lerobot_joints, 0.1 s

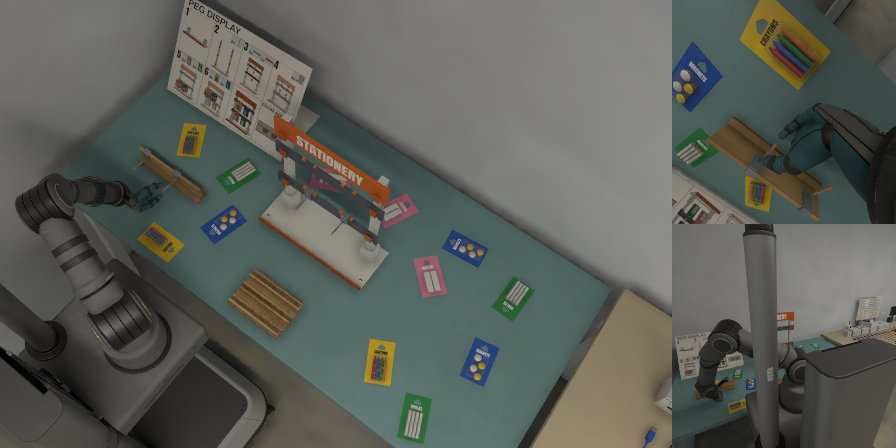R joints -76 55 -20 103 -49 25 -61, 401 290 815, 94 -17 -31, -31 0 -95, 18, tips 13 18 105, 13 61 105, 5 36 62. Torso joints 586. Base. Camera -53 -559 2453, 37 23 -90, 60 -80 4
{"j1.pos": -76.2, "j2.pos": 54.9, "j3.pos": -19.6, "j4.pos": 102.6, "j5.pos": -49.0, "j6.pos": 25.0, "j7.pos": -61.1, "grip.pos": 23, "thumb_x.pos": 12.9, "thumb_y.pos": 17.7, "thumb_z.pos": 104.8, "index_x.pos": 13.1, "index_y.pos": 61.1, "index_z.pos": 105.1, "middle_x.pos": 5.3, "middle_y.pos": 36.1, "middle_z.pos": 62.0, "t1.pos": 586.5, "forward.pos": 0.0, "left.pos": 0.0, "turn_left.pos": 0.0}

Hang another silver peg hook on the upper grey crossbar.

{"j1.pos": -73.8, "j2.pos": 55.8, "j3.pos": -19.1, "j4.pos": 100.6, "j5.pos": -48.9, "j6.pos": 25.0, "j7.pos": -63.0, "grip.pos": 23, "thumb_x.pos": 12.7, "thumb_y.pos": 17.5, "thumb_z.pos": 103.9, "index_x.pos": 13.1, "index_y.pos": 61.1, "index_z.pos": 105.1, "middle_x.pos": 5.3, "middle_y.pos": 36.5, "middle_z.pos": 61.5, "t1.pos": 586.4, "forward.pos": -0.1, "left.pos": 0.2, "turn_left.pos": 0.0}
